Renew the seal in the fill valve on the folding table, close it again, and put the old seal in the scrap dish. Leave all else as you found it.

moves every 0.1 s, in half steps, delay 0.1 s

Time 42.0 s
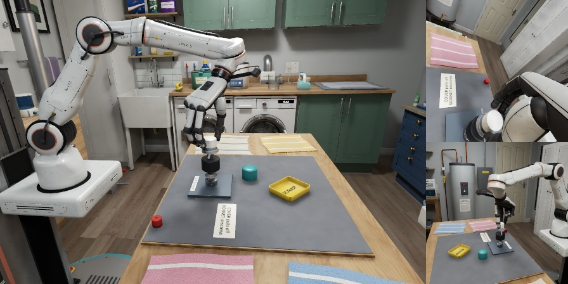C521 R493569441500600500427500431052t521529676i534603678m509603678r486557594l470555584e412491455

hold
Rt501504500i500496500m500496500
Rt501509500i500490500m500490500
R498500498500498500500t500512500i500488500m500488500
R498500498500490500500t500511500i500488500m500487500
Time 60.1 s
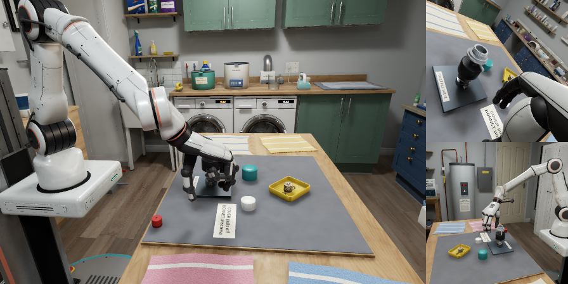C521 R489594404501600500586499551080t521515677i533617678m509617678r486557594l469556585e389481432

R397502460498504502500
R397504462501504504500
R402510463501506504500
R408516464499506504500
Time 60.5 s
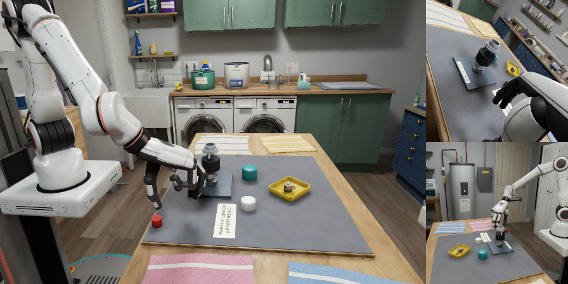C521 R467595396502600500588498547080t521515677i533617678m509617678r486557594l469556585e377478436

R434522474
R463524485501502504500
R485516495
hold
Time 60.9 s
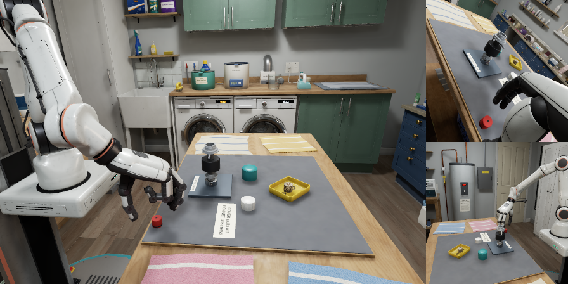C521 R454599391501600500590499544080t521515677i533617678m509617678r486557594l469556585e373477437

hold
hold
R502508502t501505500i500495500m500495500
R505518503t501511500i500489500m500489500
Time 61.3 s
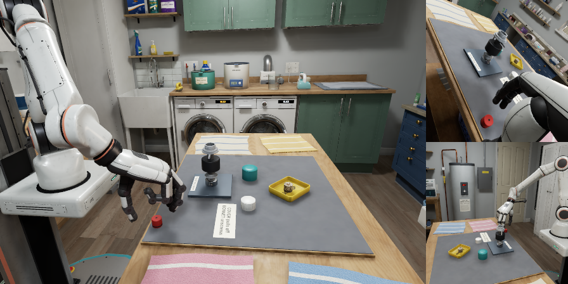C521 R454600391500600500590500545080t521516677i533617678m509617678r486557594l469556585e373477436

R505526505t500512500i500488500m500488500
R503528504498500500500t500511500i500488500m500488500
R501524504t500510500i500487500m500488500
R498516502t500509500i500487500m500488500
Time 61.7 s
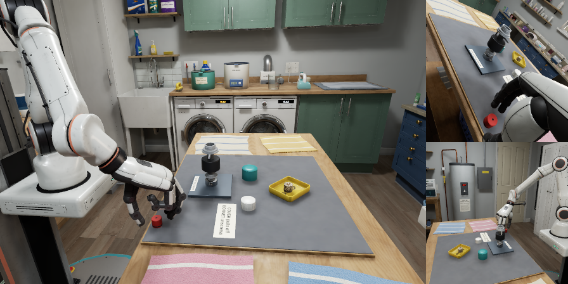C521 R455605392500600500589500545056t521527677i533604678m509605678r486557594l469556585e375478434

R498506500500500500500t500510500i500487500m500488500
Rt500511500i500488500m500488500
Rt500511500i500494500m500495500
Rt500510500i500495500m500495500
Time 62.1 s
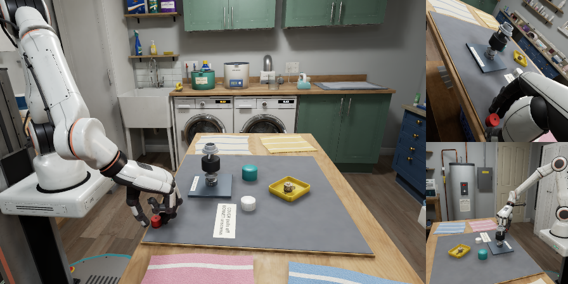C521 R455607392500600500589500545024t522541677i533587679m509588678r486557594l469556585e376478433

R500496500t500500499i500497499m500499499
R500484502t501505498i499493498m500495498r500500498l501500498
R505468505t501513496i499491497m500492497r500500496l501501496
R513442518t502519494i498491497m499492497r500500496
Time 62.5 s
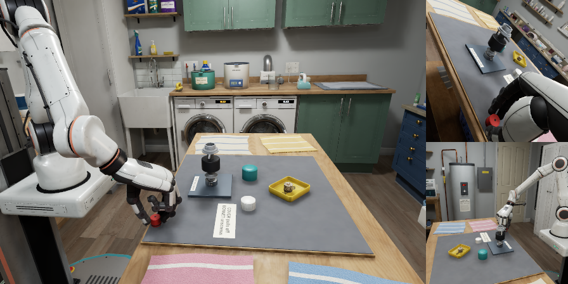C521 R455605392500600500589500545020t521543677i534584678m509585677r486557593l470556584e376478434

R522426532r500500496l501501496
R533422547t502519494i498490497m499492497r500500496l501501497
R543428557t502518495r500500496l501501497
R550436564i498489497r499501496l500501497
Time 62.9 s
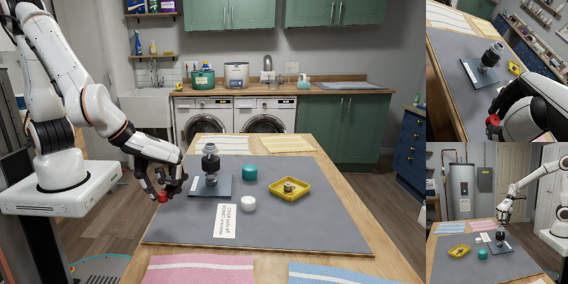C521 R461589400500600499590501544018t521545676i534584678m508585677r486557587l470557579e370476442

R551444568r499501496l500500497
R551446568r500501496l500501497
R551446568
R551446568m500492497r500501497l500501497
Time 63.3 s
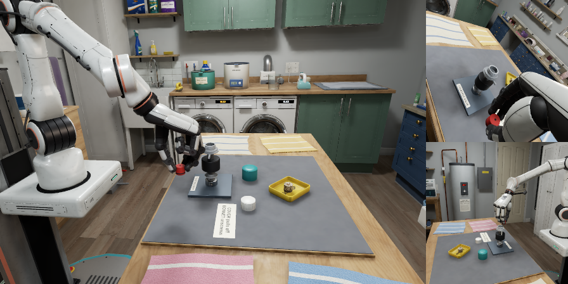C521 R473577415499600499590502544018t521545676i533584679m508584677r486558583l470558575e366476447

R552446570
R552448570t503518495r499502498l500501498
R551454568t503516495m500493497
R551468566t503518495i498489496m500492497r499502499
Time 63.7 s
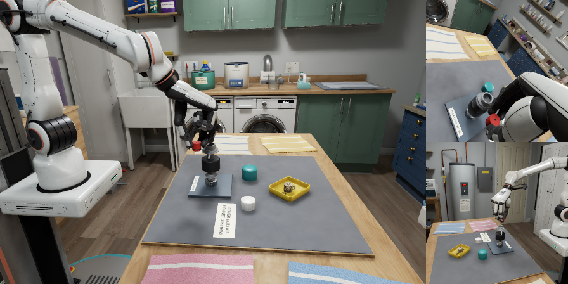C521 R484565430499600499590502544018t521545676i533584679m508584678r486559580l469559573e365475448

R546484561r500502499
R528504540
R511520516
R500516502
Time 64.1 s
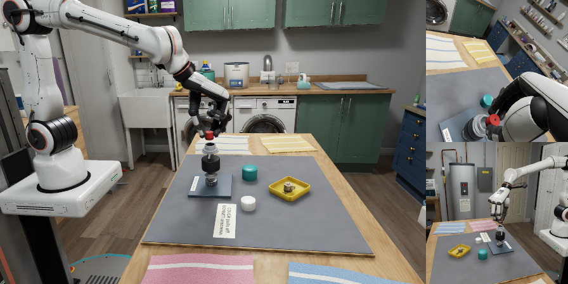C521 R493563441499600499590502544018t521544676i533584678m509584678r486561579l469560572e369476448

R500506500t502515496i499490497m500493497
Rt502512497i499492497m500495498
hold
Rt502513497
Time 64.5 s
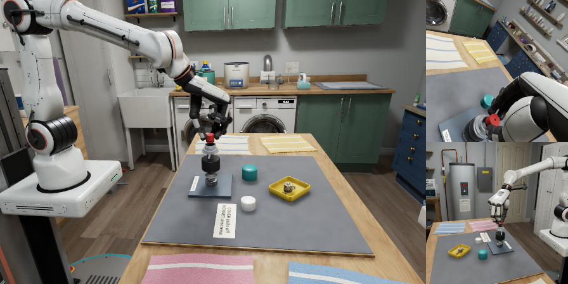C521 R493565441500600499590501544018t521544676i534583678m509584678r486561579l469560572e370476448

R496502501
R496506501
R496512501
R498516500
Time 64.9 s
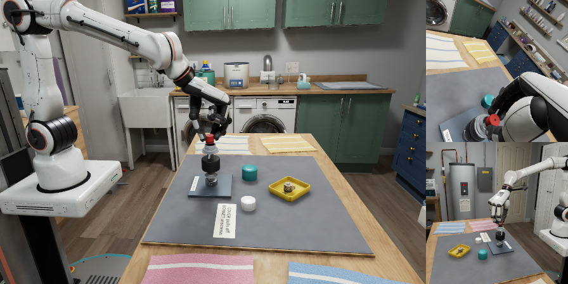C521 R493566441500600499590500544018t521544676i534583678m509584678r486561579l469560572e369476448

R498514500
R498512500
R498514498t503514497i498492498
R498518498t503516495i498490497m500494497
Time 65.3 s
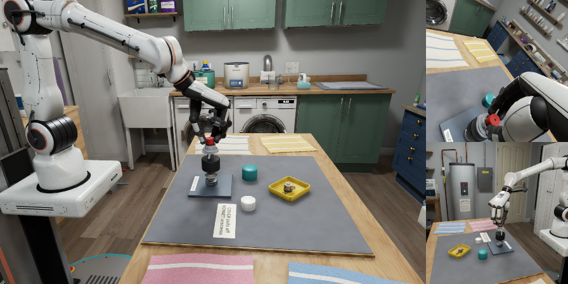C521 R493569442500600500590500544018t521544676i534583678m509584677r486561579l469560572e370476447

R498514498t503518495m500493497
Ri498489496
Rt503518495
hold
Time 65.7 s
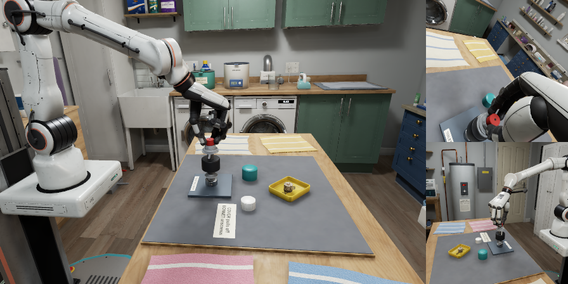C521 R493570442500600500590500544018t522544676i534583678m509584677r486561579l469560572e370476447

Rt502514496i498492497m500494498
Rt501505499i499497499m500498499
R498508498t500499500i500501500m500501500
Rt500499500i500501500
R498506498t500498500i500502500m500502500
R498500498t500498500i500502500m500503501
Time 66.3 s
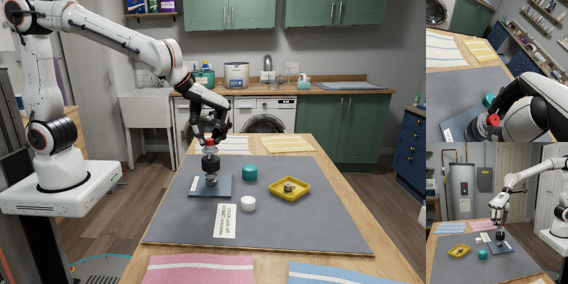C521 R493570442500600500590500544021t522542676i534585678m509585676r486561579l469560572e370476447

R498494498t500495500i500507500m500509501r500499502l500499502
R498478500t500492500i499513500m500514501
R500464500t500495500i499510500r500497509l501497507
R507464503t500498500m500505500r500498506l502496506
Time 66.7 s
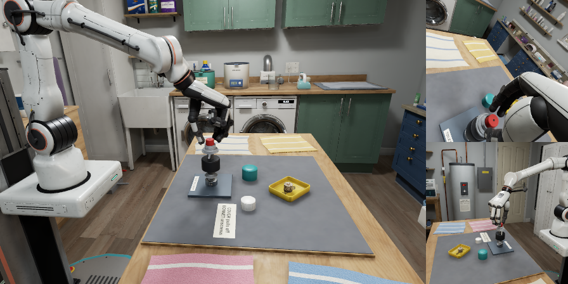C521 R493567442500600500590500544038t522536677i534595678m509596677r486560581l469559574e370476447

R516472507l501498507
R527484511m500498500r500500503l500499506
R533496514l500501504
R524508510r500500503l501500503
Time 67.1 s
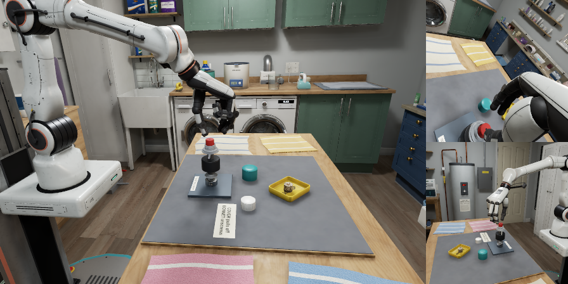C521 R497562444500600499590501544041t522535676i533597678m509598677r486558589l469555583e371476447

R511514504r500500503l501500501
R500518500
R498520500r500500503
R498522500r500499502
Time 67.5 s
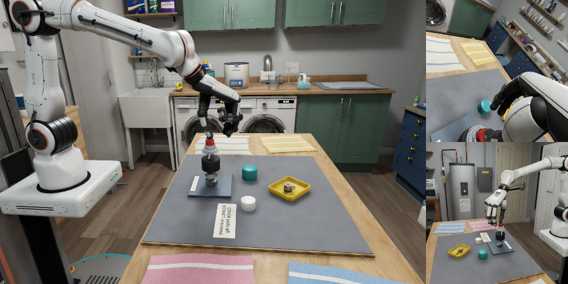C521 R500565445500600499590501544040t522535676i533597678m509597677r486558592l470556584e375476447

R498530498502500500500
R498534500t499503500
R498536500
R498536500
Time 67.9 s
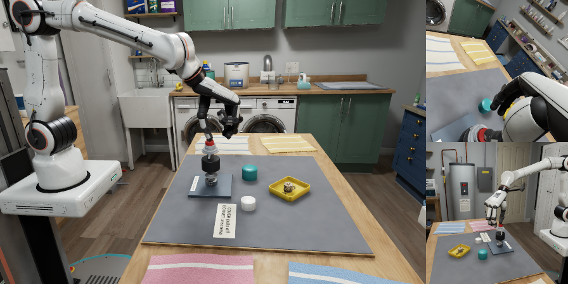C521 R500567445499600499590501544040t521535676i533597678m509597677r486557594l470556584e376476446

R498532500
R498512500
R498490500t500499502
R500468500t500498502
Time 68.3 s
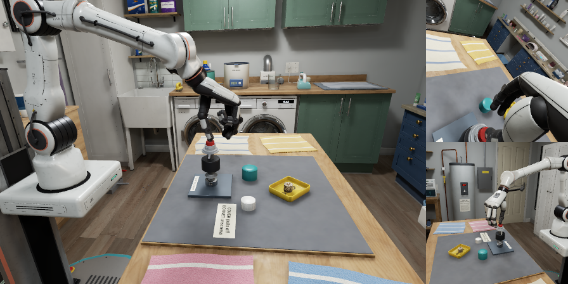C521 R500567445498600499590503544038t521538676i533597678m509597677r486557594l470556584e377477446

R498450500t500499501
R498460500t500499499
R500474500
hold
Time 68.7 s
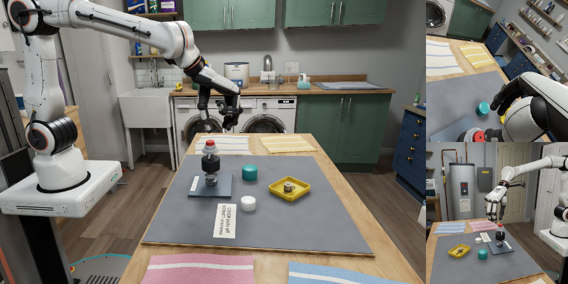C521 R500559445500600500590500544039t521536677i533597678m509597677r486557594l470556584e374476447

R498496498
hold
hold
R502506491500496500500t501497500i500503500m500504500
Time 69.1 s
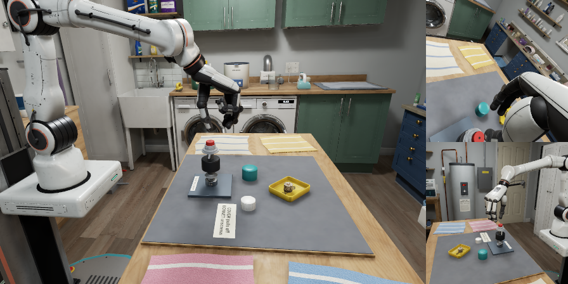C521 R500558445500600500590500544040t521535676i533597678m509597677r486557594l470556584e374476447

R510514480500490500500t501491500i500509500m500509500
R521530461500484500500t500486500i500514500m500514500
R530544444500476500500t500483500i500517500m500517500
R536556432502472500500t500482500i500517500m500517500
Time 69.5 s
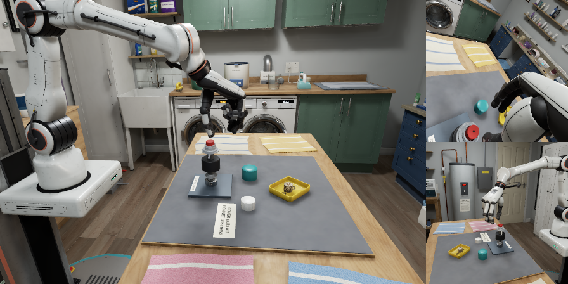C521 R504563439499600500585501553062t521525676i534608678m509608678r486557594l470556584e380477445

R541560425502468498500t500486500i500514500m500514500
R541562423500468498500t500491500
R539562426500468500500
R536568430500466500500
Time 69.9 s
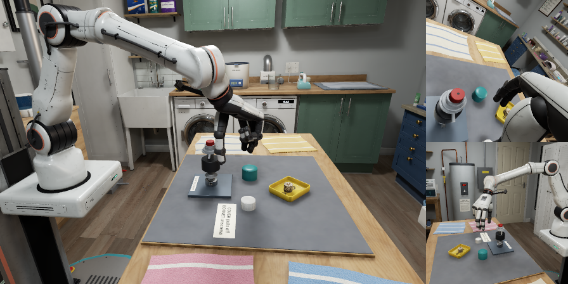C521 R513576423500600500569500572094t521508677i534625678m509624678r486557594l470556584e399485434

R533576437500466498500
R522576455500468498500
R513572473498472498500
R506554489498482498500
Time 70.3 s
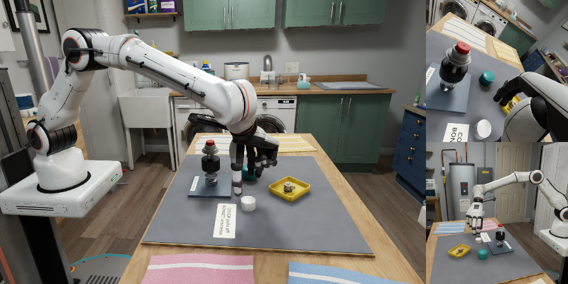C521 R520593411499600501549499587096t521508677i534625678m509625678r486557594l470556584e417500422

R501534496500490500500
R498512498500496500500
hold
hold
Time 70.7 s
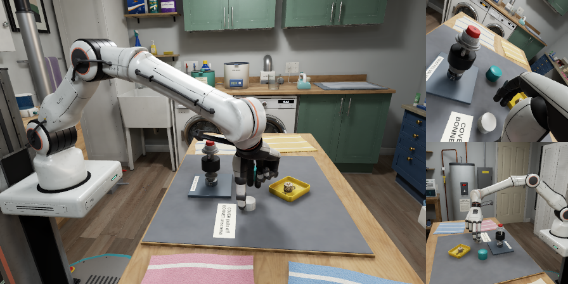C521 R520600409499600501542500591096t521508677i534625678m509625678r486557594l470556584e422506419

hold
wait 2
R498498502
hold
hold
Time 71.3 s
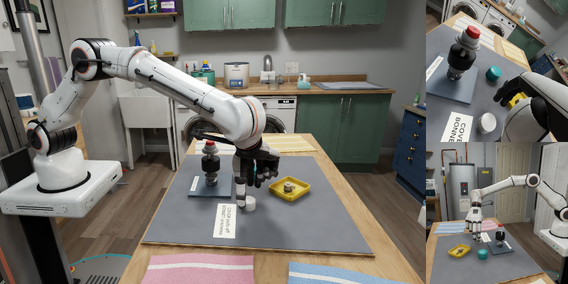C521 R520599410499600500542500591096t521508677i534625678m509625678r486557594l470556584e422506419

hold
R498508502t500507500i500495500m500494500
R499518504t500513500i500489500m500489500
R499530504t500513500i500489500m500488500
R499532504500500498500t500511500i500489500m500488500
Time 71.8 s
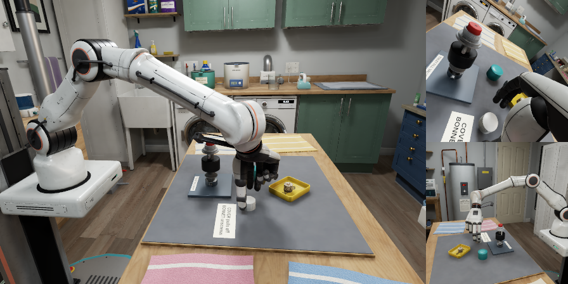C521 R520602410499600500542500591079t521516677i534618678m509617678r486557594l470556584e423506419

R498526502t500509500i500488500m500488500
R498516500t500509500i500488500m500488500
R498506500t500509500i500487500m500488500
Rt500509500i500487500m500488500
